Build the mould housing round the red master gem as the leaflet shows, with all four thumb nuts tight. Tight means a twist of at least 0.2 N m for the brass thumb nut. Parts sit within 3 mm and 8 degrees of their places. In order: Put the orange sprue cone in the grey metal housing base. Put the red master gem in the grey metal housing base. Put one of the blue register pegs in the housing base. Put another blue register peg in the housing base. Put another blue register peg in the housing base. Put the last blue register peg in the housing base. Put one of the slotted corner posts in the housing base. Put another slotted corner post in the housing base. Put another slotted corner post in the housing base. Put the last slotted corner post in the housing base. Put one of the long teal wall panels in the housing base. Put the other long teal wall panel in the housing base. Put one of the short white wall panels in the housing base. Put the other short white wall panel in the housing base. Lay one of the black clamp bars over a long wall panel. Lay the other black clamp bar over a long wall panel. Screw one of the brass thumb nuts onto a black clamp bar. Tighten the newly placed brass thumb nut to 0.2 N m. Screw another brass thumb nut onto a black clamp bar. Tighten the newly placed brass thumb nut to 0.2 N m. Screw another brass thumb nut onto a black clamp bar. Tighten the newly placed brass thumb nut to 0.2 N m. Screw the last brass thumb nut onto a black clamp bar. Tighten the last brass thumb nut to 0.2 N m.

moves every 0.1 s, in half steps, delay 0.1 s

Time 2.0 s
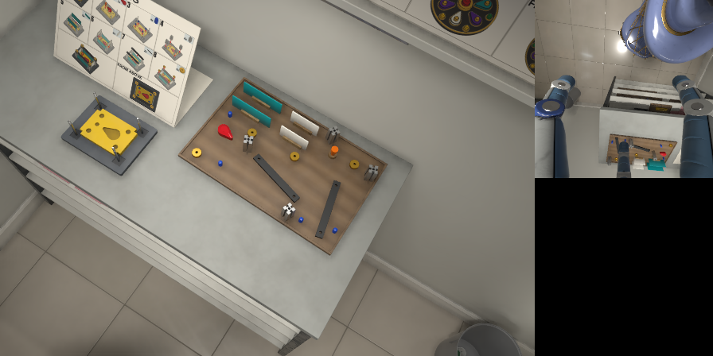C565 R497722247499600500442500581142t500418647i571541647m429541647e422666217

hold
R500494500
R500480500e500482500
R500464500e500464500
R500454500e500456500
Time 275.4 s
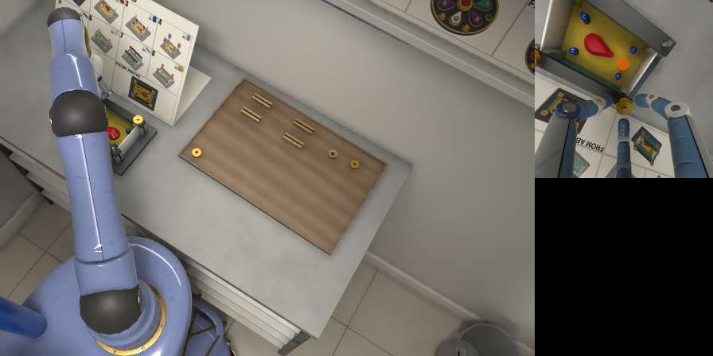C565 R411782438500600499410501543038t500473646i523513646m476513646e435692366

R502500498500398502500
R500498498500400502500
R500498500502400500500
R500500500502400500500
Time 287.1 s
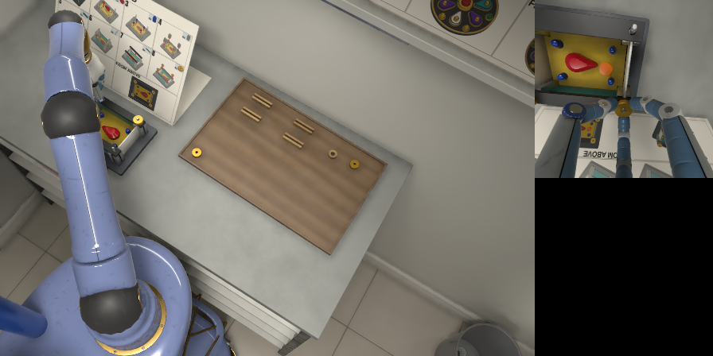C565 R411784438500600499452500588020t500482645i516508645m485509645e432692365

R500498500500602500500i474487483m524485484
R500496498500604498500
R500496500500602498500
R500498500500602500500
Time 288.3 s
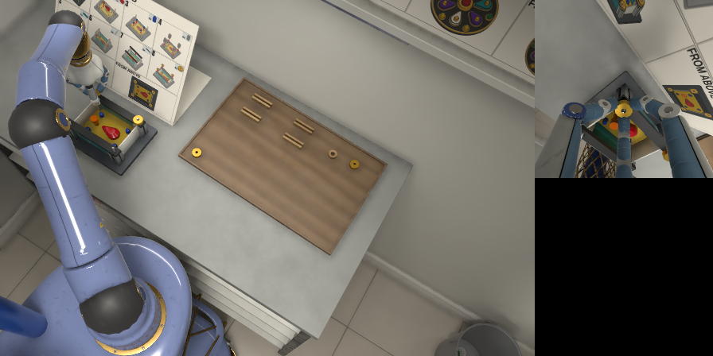C565 R411784438500600499596500471020t500482645i516508645m484509645e419694362

R500496500500602500500
R500498498500602500500
R500498498500602500500e475512494
R500496500500596498500
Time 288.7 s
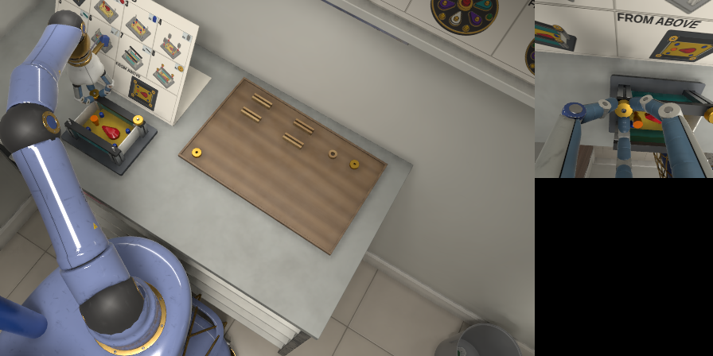C565 R411784438500600499546499411020t500482645i516508645m485509645e414696361

R500496500500558498500i474487483
R500498500500520500500
Rt500516492i477489486m521487486
Rt500512494i482492490m516489490
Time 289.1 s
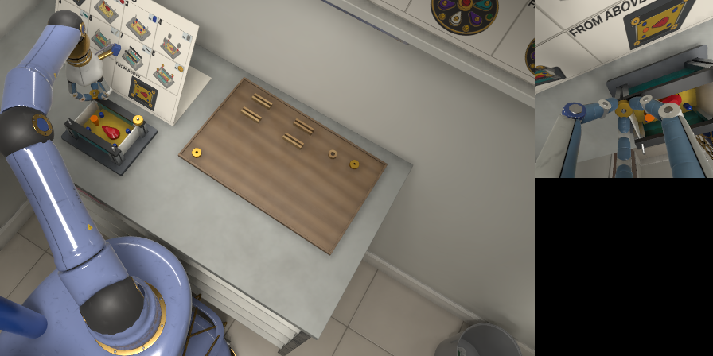C565 R411784438500600499512499401020t500482645i515509645m484509645e411698360

Rt500509496i486493493m513492493
Rt500503499i495497498m505497498
R500496500500498500500t500499500i500499500m500501500
R500496500500494500500i501500500m499501500
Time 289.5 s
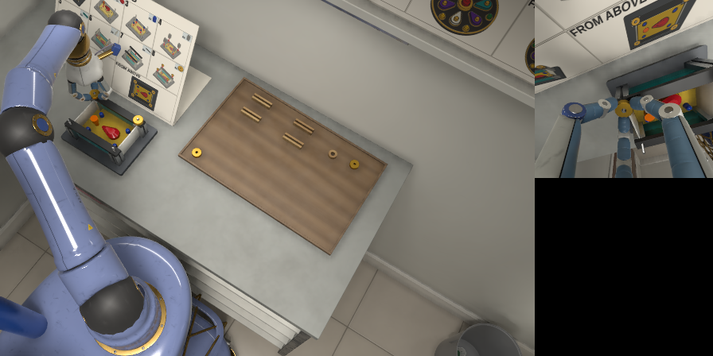C565 R411784438500600499512499401022t500481646i516509646m483510646e411698360

R500496498500486500500t500499499i501501499
R500494498500472500500t500498499i501501499m499501499
R500492498500454500500t500496500i503502500m497502500
R500496500500426500500i503501500
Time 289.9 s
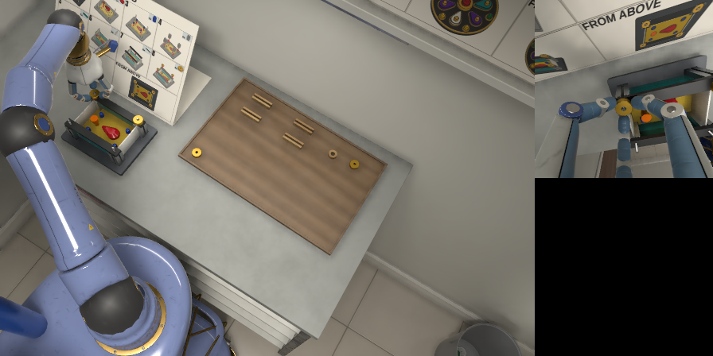C565 R411783438500600499529499404026t500479645i518510646m482511645e412697360

R500498500500404500500t500497501i504502501m497502501
R500498500500394500500t500498501i503502500m497501501
R502500500500394502500t500498501
R500500500500394502500t500498501m498501500
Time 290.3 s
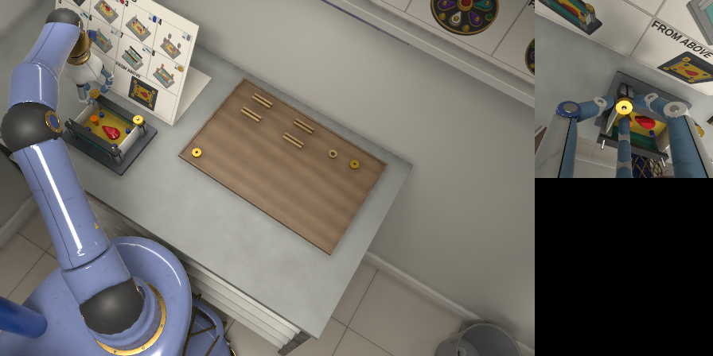C565 R411783438500600499585499448034t500475646i522513646m479513646e415695361

R500498500500394500500
R500498498500394500500
R500500500500394502500t500499500
R502500500500394502500
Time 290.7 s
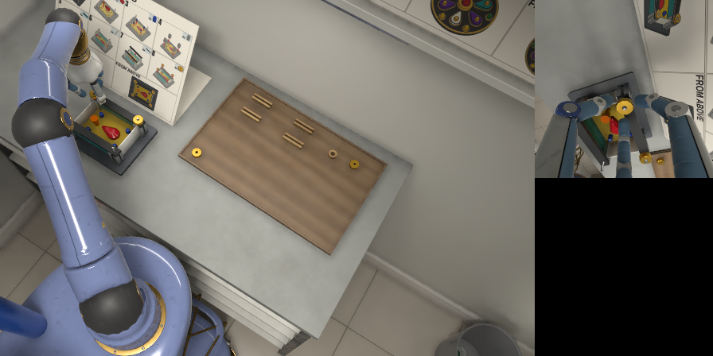C565 R411782438500600499599500517036t500474647i523513646m477513646e420693362

R502498500502392502500
R500498500502392500500
R498500500500392500500
R500500500500394500500
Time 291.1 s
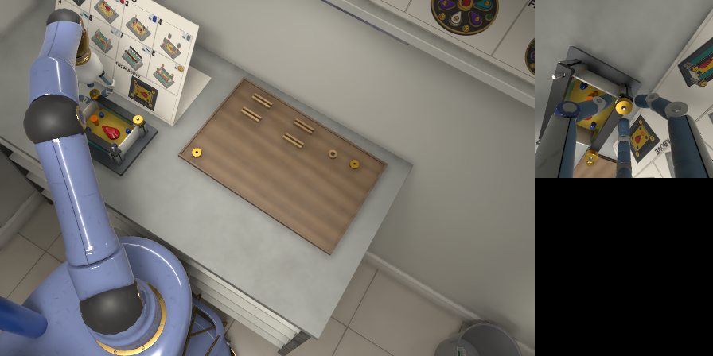C565 R411782438500600500546500589037t500473647i523513646m477514646e426692363

R502500500500394500500e516498504
R500498500500394500500
R498500500500392500500
R502500500500394502500
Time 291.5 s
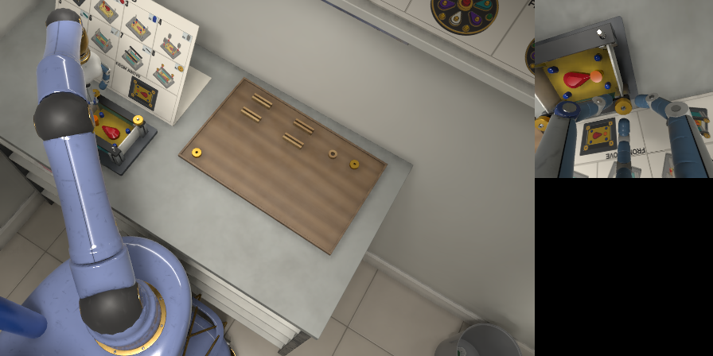C565 R410782438500600500466501594037t500473647i523513646m477514646e429692364

R500500498500394502500
R500500498500394500500
R500500500500394500500
R500498500500392500500
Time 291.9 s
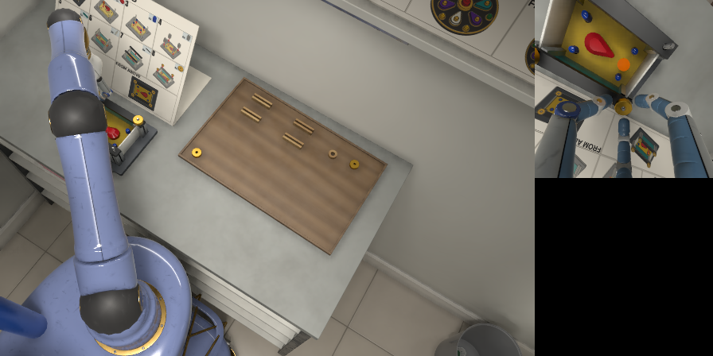C565 R411783438500600499408500539037t500473647i523513646m477514646e435692366

R500498500502392500500
R500500500502394500500
R500500500500394500500
R500498500500394500500
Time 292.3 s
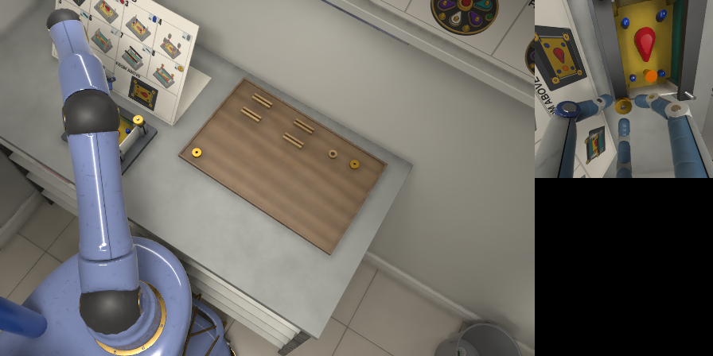C565 R411783438500600499409500458037t500473647i523513646m477514646e440693367

R500500498500394502500
R500500498500394502500
R500500500502394500500
R500500500502394500500
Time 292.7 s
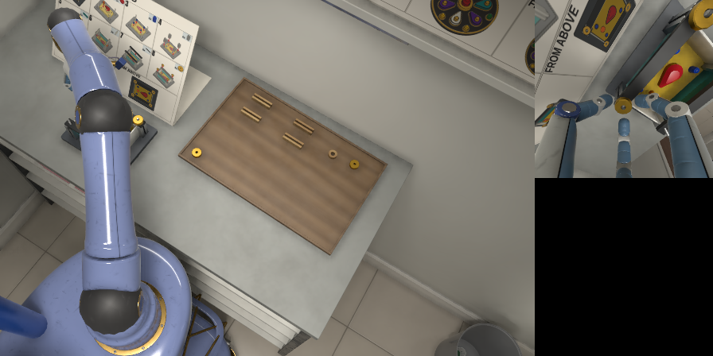C565 R411782438500600499468499405037t500473647i523513646m477514646e444695369

R500500500500400500500
R502498500500438500500
hold
hold
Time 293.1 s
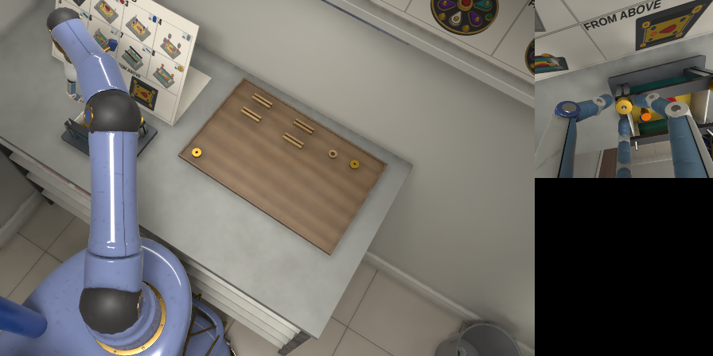C565 R411782438500600499526499403037t500473647i523513646m477514646e448697370

R500500500
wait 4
R500502500
hold
hold
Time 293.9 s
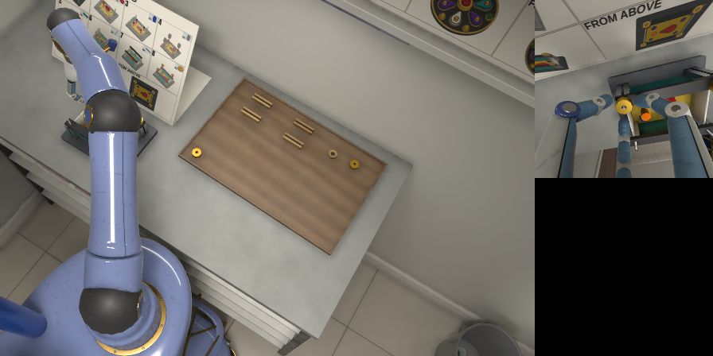C565 R411782438500600499525499403037t500473647i523513646m477514646e448697370

hold
R502500498t500505500i497498500m503498500
R502502500
R502504500t500505500m503498500
R500504500500506500500t500505500i497498500m504498500
